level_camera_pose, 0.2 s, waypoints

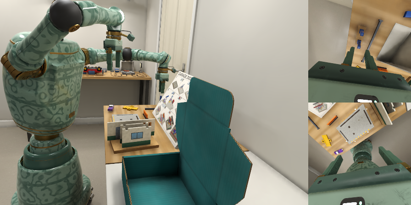R -180 114 922, 0 100 0, -12 0 -99, 110. L 67 296 1256, 0 100 0, 27 0 -96, 32. Base. Camera 410, 2 29 96, 100 -6 0
R455529481500600500488500401110 L517574564500600500527500404032 B500500500

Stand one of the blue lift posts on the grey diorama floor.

L517581564500600500528500404032
